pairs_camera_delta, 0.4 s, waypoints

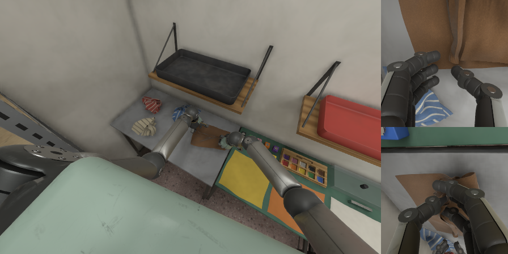R 221 102 925, -3 18 98, -52 84 -17, 0, tips 0 -5 144, 23 -8 142, 0 12 150, -23 -6 144. L 42 3 976, 15 34 93, -49 84 -23, 19, tips 0 20 145, 23 -15 146, 0 -17 147, -23 -15 146. Base. Head 23 54. Camera 845, 0 -58 -82

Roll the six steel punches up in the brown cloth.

R: position x=+0 y=+0 z=+2 rotation rx=+0.1 ry=+0.0 rz=+0.0 thumb thumb_x=+0 thumb_y=+18 thumb_z=-11 index index_x=+0 index_y=+1 index_z=+0 middle middle_x=+0 middle_y=-20 middle_z=-9 ring ring_x=+0 ring_y=-3 ring_z=-2 | L: position x=+0 y=+0 z=+0 grip=+12 thumb thumb_x=+0 thumb_y=+6 thumb_z=+0 index index_x=+0 index_y=-8 index_z=+0 middle middle_x=+0 middle_y=-6 middle_z=-1 ring ring_x=+0 ring_y=-9 ring_z=+0 | base forward=+0 left=+0 turn_left=+0.0 | head pan=-0.1 tilt=-0.1
